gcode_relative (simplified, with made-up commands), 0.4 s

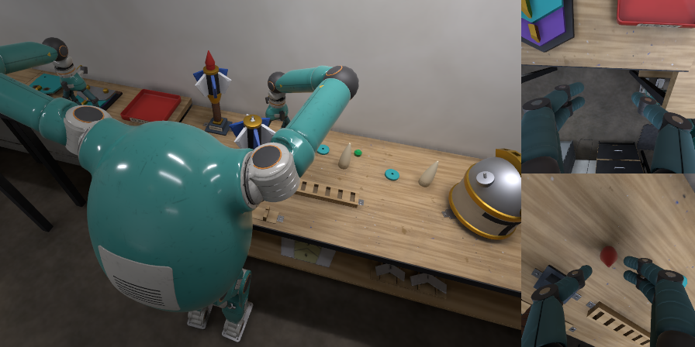R 509 -126 94, -1 0 -100, 71 -70 -1, 45, tips 0 -32 145, 12 30 147, -12 30 147. L 333 574 197, 1 0 -100, 0 -100 0, 68, tips 0 43 146, 12 -42 147, -12 -42 147. Base. Camera -388 -339 948, 61 19 -77, 29 -96 0

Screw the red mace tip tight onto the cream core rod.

T1 G91 G1 X-2.2 Y-0.7 Z-54.7 A0.0 B0.0 C0.0 S44.9
T2 G91 G1 X0.0 Y0.0 Z0.0 A0.0 B0.0 C0.0 S67.5
